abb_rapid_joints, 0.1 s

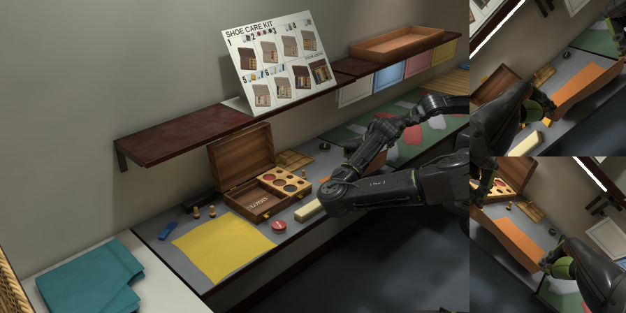R joints 66 56 -67 131 44 -79 62, 454 -170 132, 11 2 -99, 98 16 11, 0, tips 17 45 125, 27 49 125, 5 40 122, -10 43 56, -22 42 51. L joints 63 28 -64 123 33 -98 67, 458 42 136, 11 -3 -99, -98 15 -11, 0, tips 14 -45 125, 27 -48 125, 5 -49 126, -10 -43 56, -22 -42 51. Torso joints 375. Base. Camera -309 1176 913, 69 -54 -48, -64 -77 -6
T_ROB_R: MoveAbsJ [66.3,56.1,-66.9,130.7,44.0,-79.0,61.9], vmax, fine, tool0;
T_ROB_R: g_MoveTo 0.0;
T_ROB_R: Set_thumb [17.1,45.3,124.8];
T_ROB_R: Set_index [27.1,48.5,125.1];
T_ROB_R: Set_middle [4.9,40.5,122.2];
T_ROB_R: Set_ring [-9.9,43.0,55.6];
T_ROB_R: Set_little [-21.9,41.8,50.9];
T_ROB_L: MoveAbsJ [63.3,27.5,-64.5,123.1,32.8,-98.2,66.8], vmax, fine, tool0;
T_ROB_L: g_MoveTo 0.0;
T_ROB_L: Set_thumb [14.4,-44.8,125.0];
T_ROB_L: Set_index [26.9,-48.1,125.0];
T_ROB_L: Set_middle [4.9,-49.3,126.4];
T_ROB_L: Set_ring [-10.5,-43.3,55.7];
T_ROB_L: Set_little [-22.1,-41.6,50.9];
Set_torso [375.3];
Set_base [0.0,0.0,0.0];

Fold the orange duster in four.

T_ROB_R: MoveAbsJ [66.9,56.3,-67.5,131.5,47.8,-81.5,61.9], vmax, fine, tool0;
T_ROB_R: Set_thumb [18.1,68.9,114.2];
T_ROB_R: Set_index [19.2,35.4,119.5];
T_ROB_R: Set_middle [4.9,35.3,118.4];
T_ROB_R: Set_ring [-9.9,43.2,55.3];
T_ROB_R: Set_little [-21.4,41.6,51.2];
T_ROB_L: MoveAbsJ [62.6,26.7,-64.0,123.8,35.8,-101.5,68.0], vmax, fine, tool0;
T_ROB_L: Set_thumb [18.2,-70.6,113.2];
T_ROB_L: Set_index [20.2,-37.3,119.9];
T_ROB_L: Set_middle [4.8,-36.2,119.0];
T_ROB_L: Set_ring [-10.7,-43.6,55.5];
T_ROB_L: Set_little [-21.5,-41.2,51.5];
Set_base [0.1,0.0,0.0];
